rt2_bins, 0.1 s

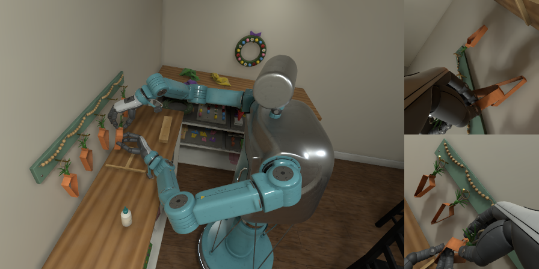R 663 -22 260, 21 4 -98, 90 37 21, 17, tips 16 31 124, 22 62 125, 4 65 125. L 671 -8 180, 98 17 14, -12 95 -30, 0, tips 15 -42 122, 21 -51 124, 4 -54 124. Base. Camera 361 673 825, -3 -79 -62, -99 -8 14

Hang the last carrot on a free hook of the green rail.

0 128 128 129 128 128 128 196 128 128 128 128 128 128 128 128 128 128 128 128 128 128 128 254 128 128 128 128 128 128 128 129 128 128 128 128
